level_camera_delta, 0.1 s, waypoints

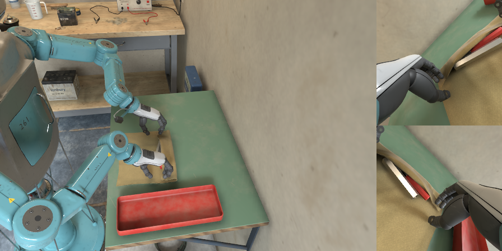R -82 768 596, 10 100 2, 98 -10 15, 34, tips 15 22 124, 21 71 125, 4 71 125. L -114 768 810, 10 100 1, -98 10 -15, 33, tips 15 -23 125, 21 -71 125, 4 -71 125. Base. Camera 788, 2 67 74, 100 -3 0

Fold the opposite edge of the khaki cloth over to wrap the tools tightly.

R453484493498500507499t500500500i500499501m500500500 L454484492499500510501t500501500i500499501m500500500 B500500500
